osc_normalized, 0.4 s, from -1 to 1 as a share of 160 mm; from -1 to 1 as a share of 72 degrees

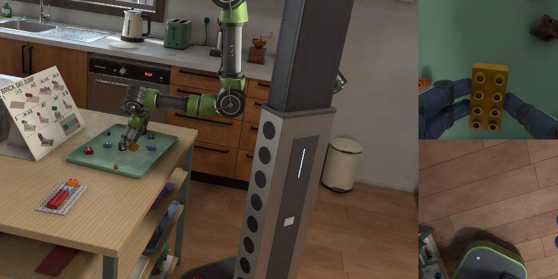R 307 -570 98, 4 -6 -100, -83 -56 0, 126, tips 0 -75 146, 12 74 147, -12 74 147. L 341 406 86, 20 13 -97, 51 -86 -1, 25, tips 0 21 144, 12 -22 147, -12 -22 147. Base. Camera -1173 1130 814, 75 -54 -38, -55 -83 12

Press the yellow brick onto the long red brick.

[-0.002, 0.000, 0.001, 0.000, 0.000, 0.000, -1.00, 0.000, 0.000, 0.000, 0.000, 0.000, 0.000, 0.000, 0.000, 0.000, -0.343, 0.571, 0.006, -0.011, -0.087, 0.414, 0.84, 0.000, 0.000, 0.000, 0.000, 0.000, 0.000, 0.000, 0.000, 0.000, 0.000, 0.000, 0.000]
